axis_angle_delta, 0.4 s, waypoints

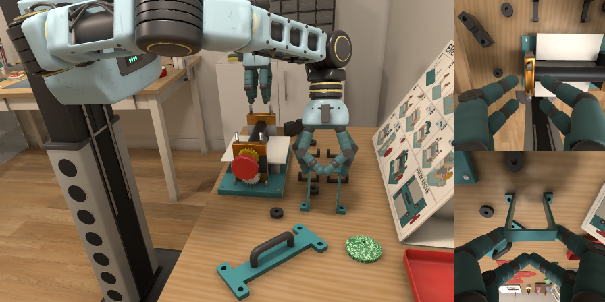R 554 -180 908, 0 -38 -93, 100 0 0, 56, tips 18 -35 130, 19 38 131, -19 5 124, -19 -6 124. L 392 81 968, 0 -1 -100, 0 -100 1, 27, tips 18 21 131, 19 -21 131, -19 -22 131, -19 22 131. Base. Camera 546 -757 1257, -26 85 -46, 96 24 -10

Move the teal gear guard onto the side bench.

right position: -0.1 0.1 -0.2; rotation: 0.68 -0.60 0.43 0.1; gripper: 8.5; thumb: 0.0 -1.6 0.1; index: 0.0 1.6 -0.1; middle: 0.0 3.3 0.6; ring: 0.0 -3.2 0.6
left position: 0.0 0.0 0.0; gripper: 2.7; thumb: 0.0 0.0 0.0; index: 0.0 0.0 0.0; middle: 0.0 0.0 0.0; ring: 0.0 0.0 0.0
base: 0.0 0.0 0.0
